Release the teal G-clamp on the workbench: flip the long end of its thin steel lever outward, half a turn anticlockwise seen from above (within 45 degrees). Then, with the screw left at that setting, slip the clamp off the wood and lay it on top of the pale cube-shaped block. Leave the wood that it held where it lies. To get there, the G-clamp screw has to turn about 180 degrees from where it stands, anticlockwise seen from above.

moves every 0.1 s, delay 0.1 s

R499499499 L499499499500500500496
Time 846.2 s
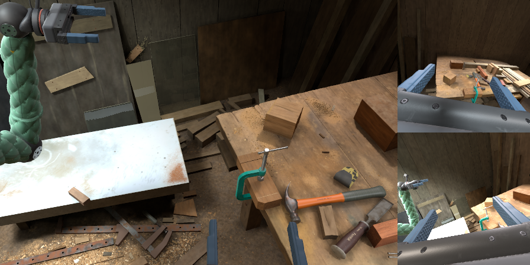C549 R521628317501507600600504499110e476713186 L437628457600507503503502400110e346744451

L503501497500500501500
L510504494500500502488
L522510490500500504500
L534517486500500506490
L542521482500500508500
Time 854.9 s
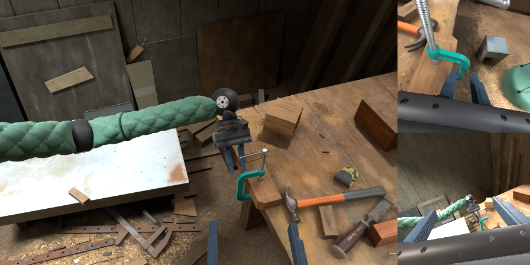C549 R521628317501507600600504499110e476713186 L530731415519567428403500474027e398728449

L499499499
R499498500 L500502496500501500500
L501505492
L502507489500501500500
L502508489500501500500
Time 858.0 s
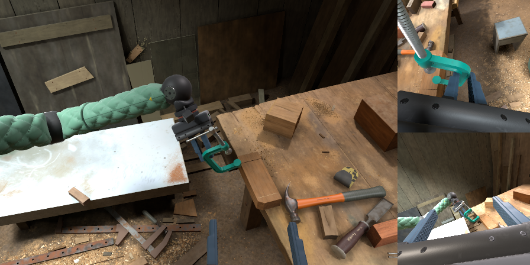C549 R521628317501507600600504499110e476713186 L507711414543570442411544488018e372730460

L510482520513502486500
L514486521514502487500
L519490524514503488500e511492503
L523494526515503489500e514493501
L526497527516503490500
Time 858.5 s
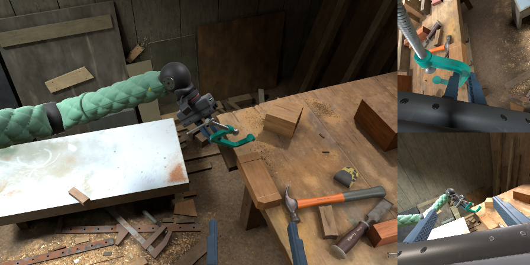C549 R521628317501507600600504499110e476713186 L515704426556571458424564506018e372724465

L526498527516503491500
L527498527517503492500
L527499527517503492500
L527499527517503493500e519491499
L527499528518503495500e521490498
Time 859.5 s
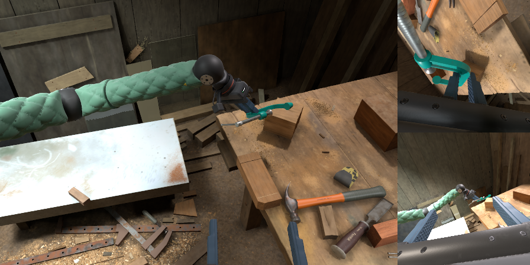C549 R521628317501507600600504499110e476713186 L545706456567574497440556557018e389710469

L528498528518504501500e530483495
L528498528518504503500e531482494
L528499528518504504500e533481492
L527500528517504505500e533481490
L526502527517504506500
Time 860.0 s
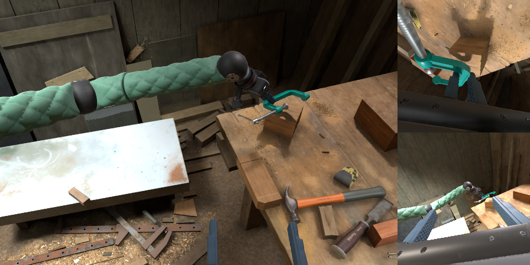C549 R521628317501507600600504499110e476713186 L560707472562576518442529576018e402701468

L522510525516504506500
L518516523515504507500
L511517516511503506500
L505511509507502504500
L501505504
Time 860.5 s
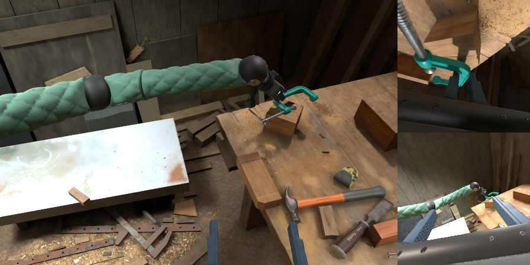C549 R521628317501507600600504499110e476713186 L570715484554577533446502584018e414692464

L499499501
L499497499
hold
hold
hold
L498501499
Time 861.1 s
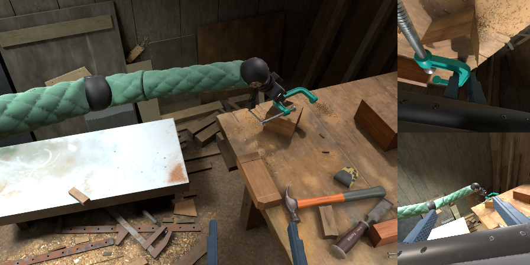C549 R521628317501507600600504499110e476713186 L571716484554577534446500584018e415692463

L498505500
L497509500
L497511500
L498510499
L499506499e507508491
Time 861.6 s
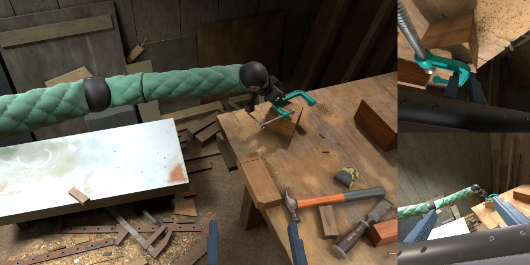C549 R521628317501507600600504499110e476713186 L570721484554577534446500584018e414694463

L499501499e507506492
hold
hold
hold
L499499500500501500512
hold
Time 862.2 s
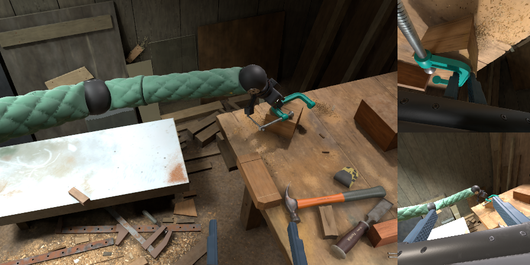C549 R521628317501507600600504499110e476713186 L570723484554577534446501584018e414696462

hold
hold
L498495499500500500507
L495489498
L492479496500500500512
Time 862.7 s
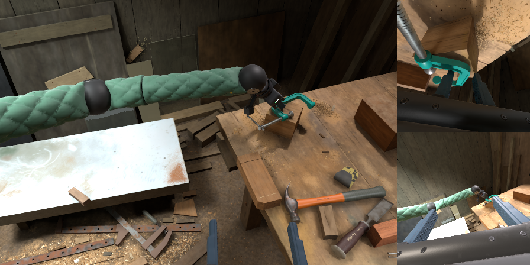C549 R521628317501507600600504499110e476713186 L570722484554577533447501585037e414695463

L489470493
L485464492500499500510
L481460490e497493506
L479457488500500500508e496493506
L479458487
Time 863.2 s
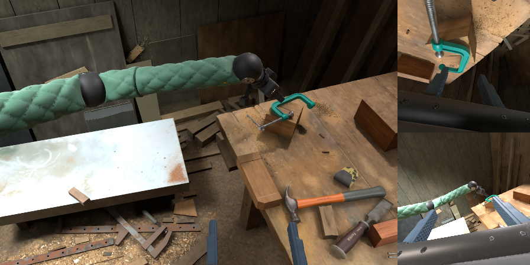C549 R521628317501507600600504499110e476713186 L564707480554577534446501584059e410692467

L482464489500500500503
L487474492
L493485495
L497493498
hold
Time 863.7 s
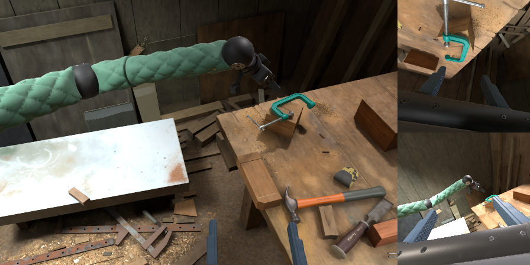C549 R521628317501507600600504499110e476713186 L556692475554577534446501584070e406687472

hold
hold
hold
hold
hold
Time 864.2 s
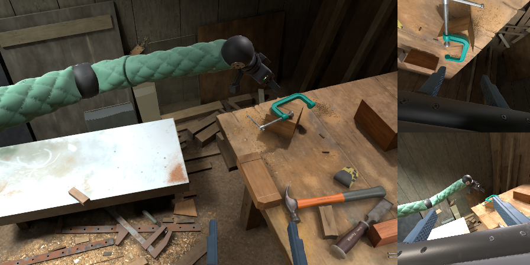C549 R521628317501507600600504499110e476713186 L556691476554577534446501584070e406687472

hold
hold
hold
hold
hold
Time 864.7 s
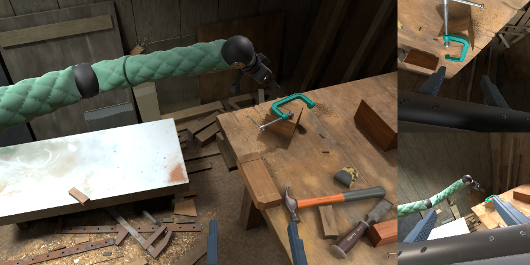C549 R521628317501507600600504499110e476713186 L556691476554577534446501584070e406687472

done
